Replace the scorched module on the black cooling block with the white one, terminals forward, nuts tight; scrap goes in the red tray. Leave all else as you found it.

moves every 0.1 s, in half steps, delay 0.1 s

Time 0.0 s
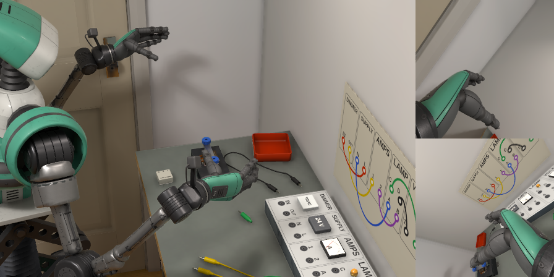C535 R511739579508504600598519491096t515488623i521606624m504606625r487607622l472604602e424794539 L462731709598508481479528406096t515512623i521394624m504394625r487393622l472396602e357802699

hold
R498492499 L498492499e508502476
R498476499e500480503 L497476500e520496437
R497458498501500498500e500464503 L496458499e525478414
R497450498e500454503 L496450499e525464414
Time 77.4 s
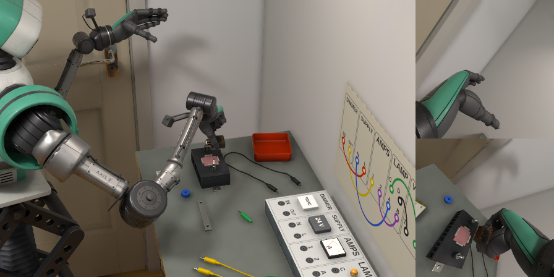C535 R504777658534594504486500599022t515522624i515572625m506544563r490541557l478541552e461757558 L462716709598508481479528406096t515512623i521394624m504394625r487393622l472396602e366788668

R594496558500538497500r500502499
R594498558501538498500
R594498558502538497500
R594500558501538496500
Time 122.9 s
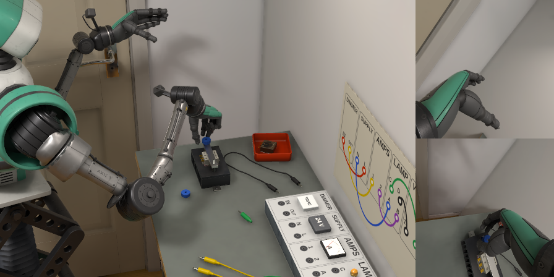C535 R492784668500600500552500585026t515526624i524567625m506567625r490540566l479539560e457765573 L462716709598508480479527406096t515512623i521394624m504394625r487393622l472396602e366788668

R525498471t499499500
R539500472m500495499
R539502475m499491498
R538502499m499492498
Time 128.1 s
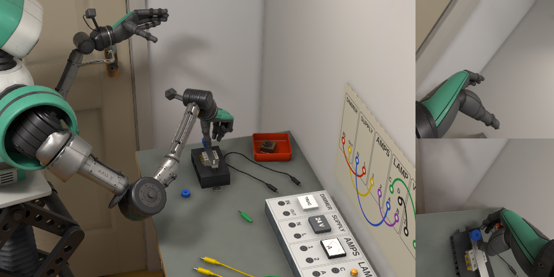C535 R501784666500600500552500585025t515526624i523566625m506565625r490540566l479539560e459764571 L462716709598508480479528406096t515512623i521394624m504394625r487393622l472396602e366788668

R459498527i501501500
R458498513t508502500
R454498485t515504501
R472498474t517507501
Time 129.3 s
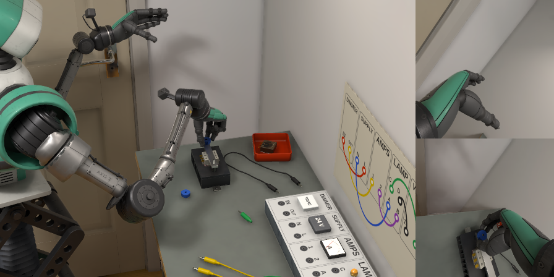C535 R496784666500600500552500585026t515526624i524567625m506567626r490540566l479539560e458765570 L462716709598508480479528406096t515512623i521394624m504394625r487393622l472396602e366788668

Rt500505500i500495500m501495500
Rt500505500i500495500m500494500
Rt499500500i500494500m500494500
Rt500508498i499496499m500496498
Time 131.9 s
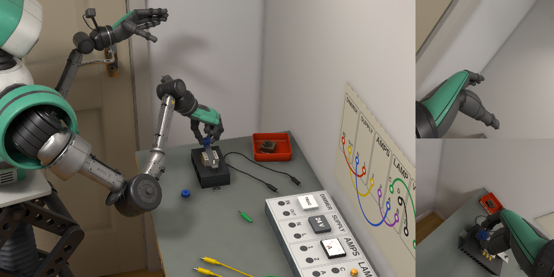C535 R496784666500600501593499536013t509532623i525559625m506562625r490542556l478542551e455768579 L462716709598508480479527406096t515512623i521394624m504394625r487393622l472396602e366788668

hold
hold
R501498498500502500500t515532486i496486494
Rt514528489i497488495m500485493
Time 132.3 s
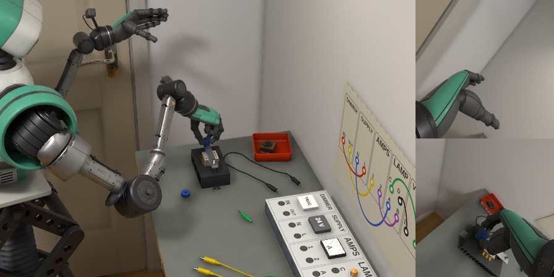C535 R496784666500600501592499539013t510532623i525559625m506562625r490542556l478542551e455768579 L462716709598508480479528406096t515512623i521394624m504394625r487393622l472396602e366788668

Rt506512497i499495499m500494498
Rt500499500i501500500m499500500
Ri500501500m499501500
R498500499t501499500i499502500m500501500
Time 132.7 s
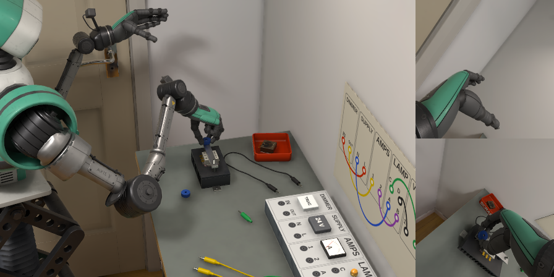C535 R496784666500600501592499539015t509531624i525560625m506563626r490542556l478542551e455768579 L462716709598508480479528406096t515512623i521394624m504394625r487393622l472396602e366788668

Rt501499500i499502500m500502500
Rt501496500i500505500m500504500
Rt503490500i500511500m500510499r500498503l500500503
Rt504490500i499514499r500498506l501498505
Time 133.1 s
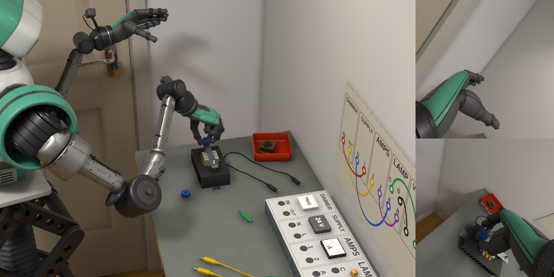C535 R495784666500600501592499539021t510529624i525563625m505566626r490542556l478542551e455768579 L462716709598508480479528406096t515512623i521394624m504394625r487393622l472396602e366788668

Ri499508500m501506500l501497504
Rt503498500l501498504
Rm501500500r500500502
Rr500500502
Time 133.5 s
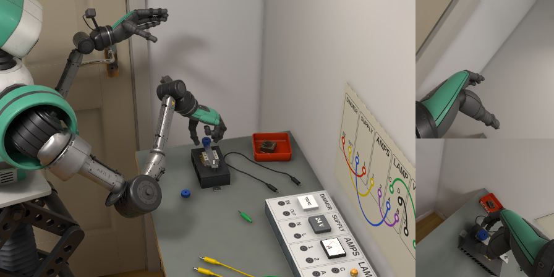C535 R496784666500600501592499539041t514519624i524575625m506575625r490540562l479539557e455768579 L462716709598508480479528406096t515512623i521394624m504394625r487393622l472396602e366788668

R500496500r500500502l500500502
R500492500r500500502
R500486500r500500502
R498482499
R494476485500490500500
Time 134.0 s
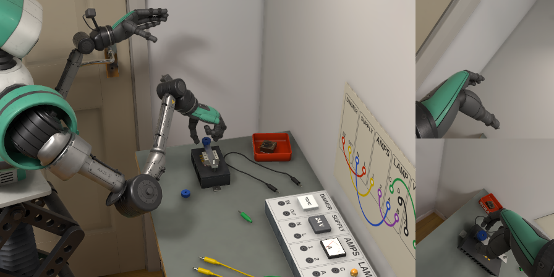C535 R496783666500600501592499539040t515519624i524575625m507574625r490540565l479539559e455768579 L462716709598508480479528406096t515512623i521394624m504394625r487393622l472396602e366788668

R487470465499478502500
R480478440499468502500
R472490421499464502500
R469498411500462503500
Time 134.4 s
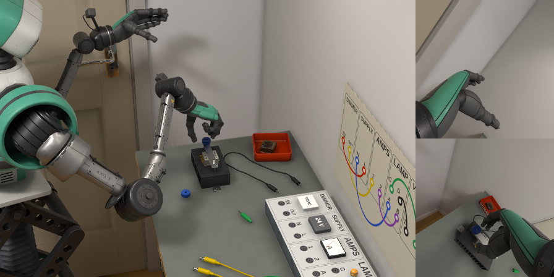C535 R493778659500600500586500551040t515519624i524575625m507574625r490540566l479539559e456767571 L462716709598508480479527406096t515512623i521394624m504394625r487393622l472396602e366788668

R469500411500462503500
R469500411499462502500
R469502411499462502500
R472520421500468503500
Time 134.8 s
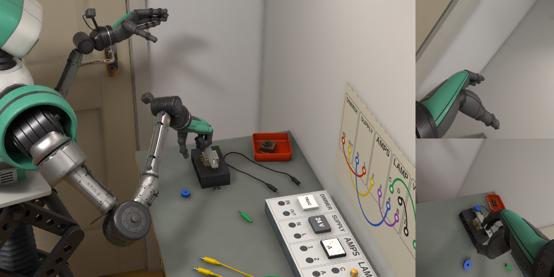C535 R486777640500600500568500573040t515519624i524575625m507574625r490540566l479539560e451764547 L462716709598508480479528406096t515512623i521394624m504394625r487393622l472396602e366788668

R478542436502476501500
R486554462500486500500
R494556485499494502500
R498538499
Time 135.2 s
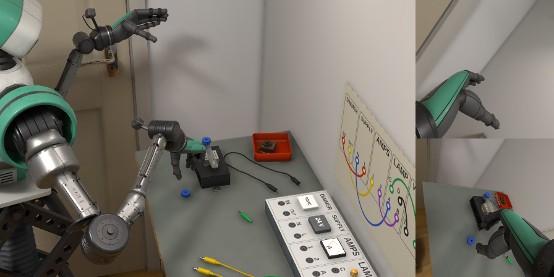C535 R482785627501600500553499585040t515519624i524575625m507574625r490540566l479539560e442757529 L462716709598508480479528406096t515512623i521394624m504394625r487393622l472396602e366788668

hold
R500502500
hold
Ri500499500m500499500
R501520498t500505500i499498500m500498500
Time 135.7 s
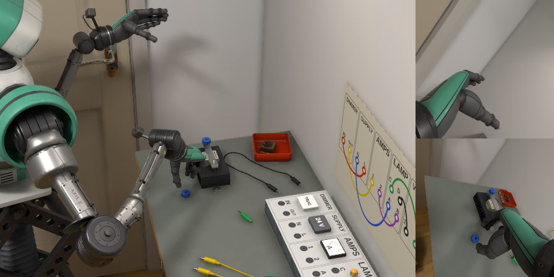C535 R481790627500600500553500585040t515519624i524575625m507574625r490540566l479539560e441758528 L462716709598508480479528406096t515512623i521394624m504394625r487393622l472396602e366788668

R502544497t500500501i500499500m500499500
R501552498t500505500i499497500m500497500
R500546500t500499500i500499500m499500500
R498530499
